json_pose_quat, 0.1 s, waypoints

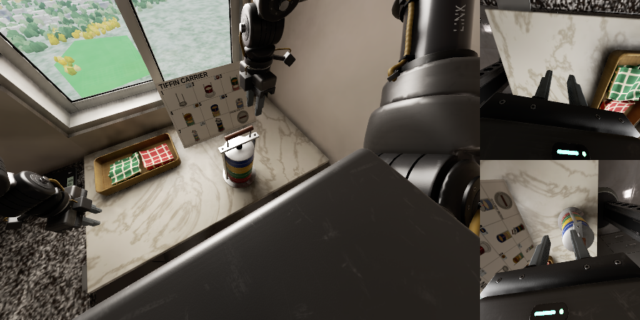R 451 -282 308, 0 0 -100, -100 1 0, 40. L 450 309 114, 0 0 -100, 98 -20 0, 30. Base. Camera 111 -36 647, 47 -27 -84, -50 -87 0
{"right": {"position": [0.451, -0.282, 0.308], "rotation": [0.001, -0.702, 0.712, 0.002], "gripper": 0.040}, "left": {"position": [0.450, 0.309, 0.114], "rotation": [0.001, -0.773, -0.634, -0.002], "gripper": 0.030}, "base": [0.000, 0.000, 0.000]}

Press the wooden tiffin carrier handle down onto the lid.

{"right": {"position": [0.451, -0.280, 0.308], "rotation": [-0.001, -0.707, 0.707, 0.000]}, "left": {"position": [0.450, 0.310, 0.113], "rotation": [0.000, -0.772, -0.636, -0.001]}, "base": [0.000, 0.000, 0.001]}
